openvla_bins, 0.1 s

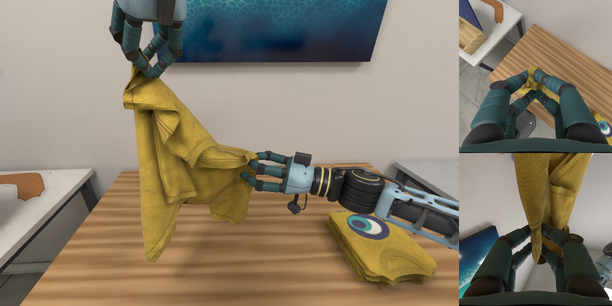R 44 30 453, -93 -19 30, -36 38 -85, 0, tips 19 -3 132, 19 11 132, -19 7 133, -19 -8 133. L -133 -149 328, -36 48 80, 78 -31 54, 0, tips 19 4 131, 19 -10 133, -19 -4 131, -19 5 131. Base. Head 3 27. Camera 568, 0 -89 -46

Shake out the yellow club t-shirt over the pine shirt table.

131 123 125 122 131 119 0 128 128 128 128 128 128 128 128 128 128 128 128 123 130 130 121 125 121 0 128 128 128 128 128 128 128 128 128 128 128 128 128 128 128 128 128
